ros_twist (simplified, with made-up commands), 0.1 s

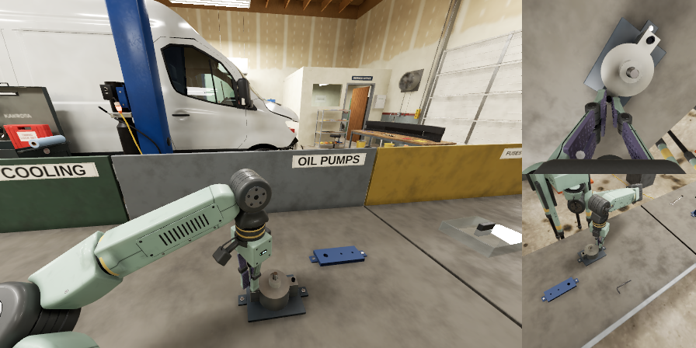R 553 -48 71, -1 0 -100, -86 -50 0, 8. Base. Camera 248 -16 465, 92 -16 -35, -17 -98 0

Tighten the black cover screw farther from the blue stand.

twist: {linear: {x: 0.000, y: 0.000, z: 0.000}, angular: {x: 0.00, y: 0.00, z: 0.00}}
gripper: {position: 0.000}
cmd_vel: {linear: {x: 0.000, y: 0.000}, angular: {z: 0.00}}
